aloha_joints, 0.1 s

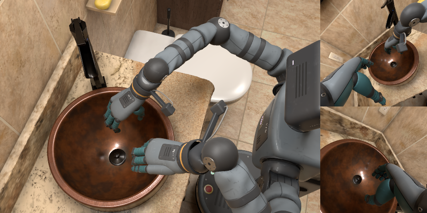R joints 107 8 -83 71 -90 69 -158, 502 102 1012, 0 0 -100, 71 71 0, 61, tips 15 9 124, 21 85 126, 4 85 125, -13 85 122, -28 87 109. L joints 3 132 42 103 123 -83 37, 356 223 1167, 0 0 -100, -100 0 0, 96, tips 15 12 123, 21 -106 124, 4 -106 125, -13 -107 122, -28 -104 102. Torso joints 622. Camera 301 421 1899, 13 -41 -90, -96 -30 0
[0.055, 2.303, 0.728, 1.796, 2.145, -1.440, 0.651, 1.00, 0.015, 0.012, 0.123, 0.021, -0.106, 0.124, 0.004, -0.106, 0.125, -0.013, -0.107, 0.122, -0.028, -0.104, 0.102, 1.865, 0.136, -1.448, 1.244, -1.573, 1.208, -2.757, 0.63, 0.015, 0.009, 0.124, 0.021, 0.085, 0.126, 0.004, 0.085, 0.125, -0.013, 0.085, 0.122, -0.028, 0.087, 0.109, 0.622]

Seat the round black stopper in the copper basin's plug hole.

done
